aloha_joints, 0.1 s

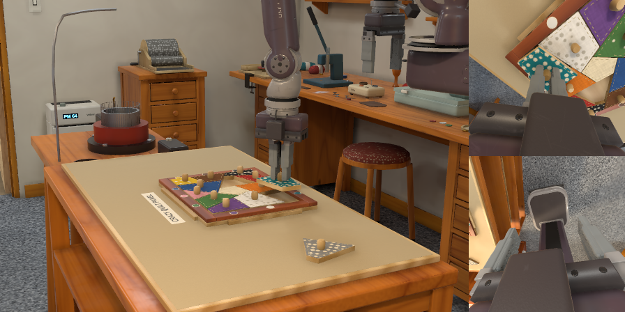R joints -29 17 19 115 0 29 29, 349 -27 1103, 0 0 -100, 0 -100 0, 94. L joints 34 49 20 117 1 -6 81, 297 350 919, 0 0 -100, 90 44 0, 13. Torso joints 864. Base. Camera -590 1209 1281, 74 -62 -26, -64 -77 0
[0.594, 0.849, 0.354, 2.048, 0.021, -0.113, 1.409, 0.13, -0.511, 0.292, 0.339, 2.001, -0.002, 0.510, 0.513, 1.00, 0.864, 0.000, 0.000, 0.000]

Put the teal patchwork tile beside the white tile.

[0.568, 0.903, 0.351, 2.031, 0.016, -0.145, 1.501, 0.00, -0.512, 0.296, 0.342, 2.000, -0.001, 0.505, 0.512, 1.00, 0.865, 0.000, 0.000, 0.000]
